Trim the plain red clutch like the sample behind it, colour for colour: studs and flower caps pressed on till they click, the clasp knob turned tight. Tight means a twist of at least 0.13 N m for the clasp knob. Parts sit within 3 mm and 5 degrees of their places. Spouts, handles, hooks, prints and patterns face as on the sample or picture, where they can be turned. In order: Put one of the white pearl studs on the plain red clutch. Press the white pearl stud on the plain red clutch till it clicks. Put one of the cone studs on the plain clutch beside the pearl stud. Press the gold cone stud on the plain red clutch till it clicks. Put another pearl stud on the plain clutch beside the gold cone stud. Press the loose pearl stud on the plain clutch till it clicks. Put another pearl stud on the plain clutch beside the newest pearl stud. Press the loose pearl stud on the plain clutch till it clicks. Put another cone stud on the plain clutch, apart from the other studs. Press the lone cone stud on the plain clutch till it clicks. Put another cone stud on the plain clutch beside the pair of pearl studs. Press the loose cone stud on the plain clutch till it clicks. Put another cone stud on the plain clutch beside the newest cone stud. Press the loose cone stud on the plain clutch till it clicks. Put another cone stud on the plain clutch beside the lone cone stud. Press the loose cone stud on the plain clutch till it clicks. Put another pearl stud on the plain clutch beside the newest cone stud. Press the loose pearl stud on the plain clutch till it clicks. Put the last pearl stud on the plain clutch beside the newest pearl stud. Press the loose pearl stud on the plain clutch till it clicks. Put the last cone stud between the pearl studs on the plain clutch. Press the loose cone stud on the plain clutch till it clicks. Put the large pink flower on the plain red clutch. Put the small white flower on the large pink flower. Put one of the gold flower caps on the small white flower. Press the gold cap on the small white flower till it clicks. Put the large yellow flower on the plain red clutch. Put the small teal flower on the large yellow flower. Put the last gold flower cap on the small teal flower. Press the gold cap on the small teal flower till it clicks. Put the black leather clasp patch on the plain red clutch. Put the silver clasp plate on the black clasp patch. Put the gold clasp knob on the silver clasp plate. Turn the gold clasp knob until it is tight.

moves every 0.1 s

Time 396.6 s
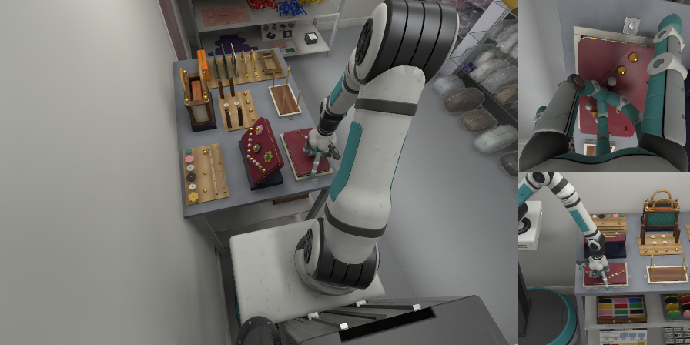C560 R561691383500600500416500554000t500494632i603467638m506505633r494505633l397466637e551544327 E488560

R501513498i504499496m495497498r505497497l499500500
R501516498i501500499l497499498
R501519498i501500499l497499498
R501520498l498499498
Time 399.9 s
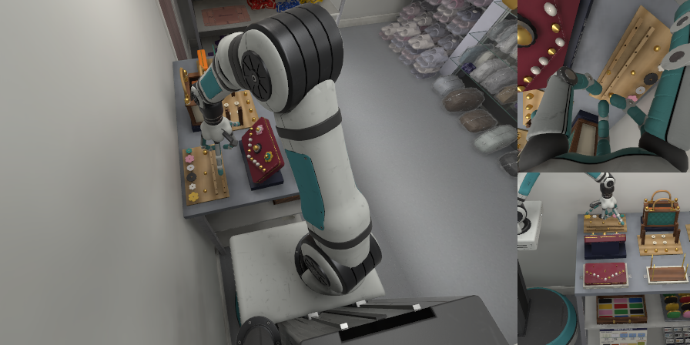C560 R465673376501600500402501520019t500482633i613464629m511514632r490514633l388464630e510542315 E488560

R488547500501496501500
R494540500
R499528500500499501500
R501517500
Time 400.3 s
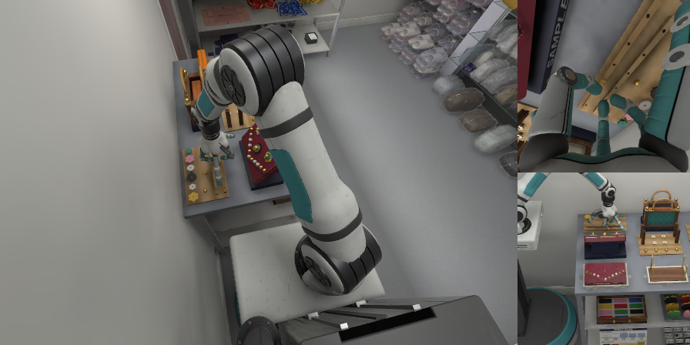C560 R461690376500600500401500516019t500482633i613464629m511514632r490514633l388464630e503552322 E488560

R501508500
R501503499501500500500
hold
hold
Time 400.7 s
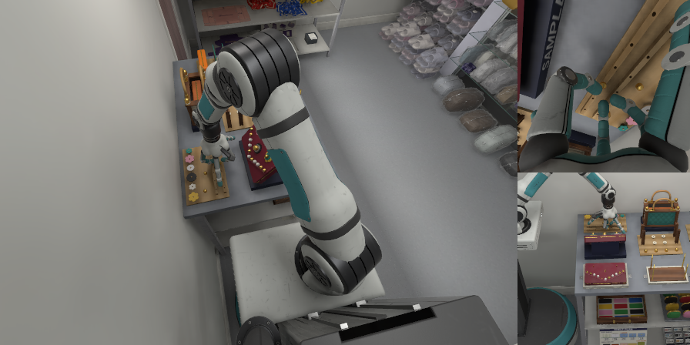C560 R461693376500600500401500516019t500482633i613464629m511514632r490514633l388464630e502553323 E488560

hold
hold
hold
R502499500
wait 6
R501504500
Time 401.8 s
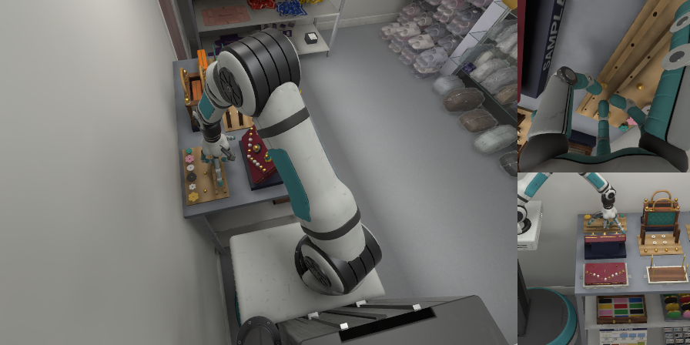C560 R461693376500600500401500516019t500482633i613464629m511514632r490514633l388464630e502553323 E488560

R501509500
R501511499
R501510499
R502508499
